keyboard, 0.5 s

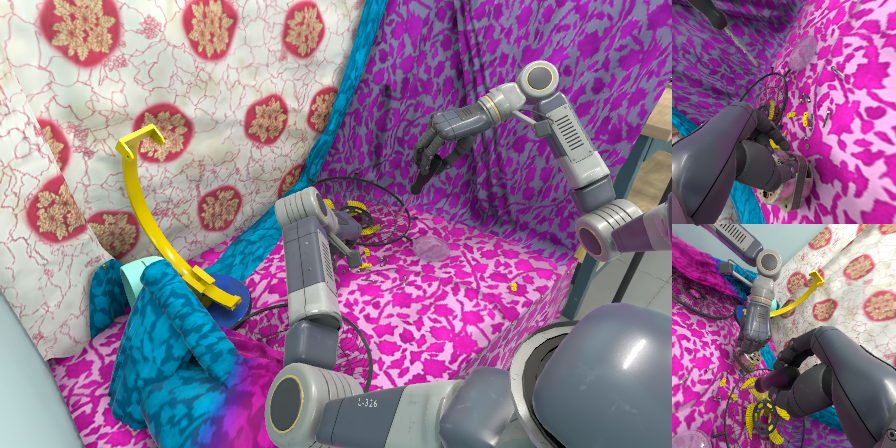R 178 441 788, -41 91 6, -87 -37 -33, 20, tips 16 28 124, 24 63 125, 6 64 125, -10 43 56, -21 38 54. L -7 606 716, -18 95 25, -70 5 -71, 6, tips 15 -32 124, 16 -62 126, 6 -44 74, -10 -40 66, -22 -39 59. Camera 675, -1 59 81, 100 2 0

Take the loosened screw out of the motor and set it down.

R> x15 L> a3 f5 w3 q1
